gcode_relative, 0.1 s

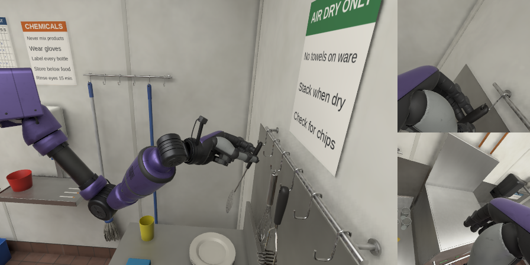R 559 55 1795, 0 0 -100, 100 0 0, 168, tips 26 -19 216, 37 182 218, 7 183 219, -22 184 213, -49 181 180. L 643 997 1457, 65 67 -34, 72 -70 -1, 17, tips 25 -60 217, 41 -103 219, 11 -103 219, -17 -72 99, -38 -72 90. Camera 1085 322 1825, -70 63 -34, 66 75 2

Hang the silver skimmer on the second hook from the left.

T2 G91 G1 X-2.6 Y-2.4 Z2.7 A-2.8 B2.5 C-0.3 S1.9
T2 M100 (ring) -1.0 -1.7 -0.4
